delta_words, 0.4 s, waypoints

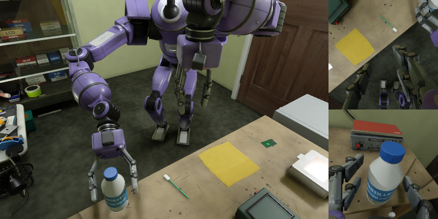R -129 484 294, 24 37 -90, -97 1 -26, 92. L 79 292 448, 0 100 0, -100 0 -9, 54. Camera 549, 0 59 81, 100 -1 0

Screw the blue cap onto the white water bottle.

R left 7 up 12 away 29 close 1 L right 0
